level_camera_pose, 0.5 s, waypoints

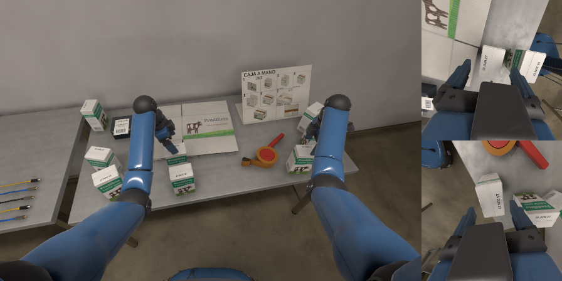R 435 676 513, 1 100 0, 3 0 100, 78. L -162 662 517, 26 96 7, 25 1 -97, 90. Base. Head 0 52. Camera 881, 0 78 62, 100 0 0
R609669378501600500503500600078 L459666379526596507525501403090 B500500500 E500500

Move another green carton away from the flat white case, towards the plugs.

L459681379527596507524500403090
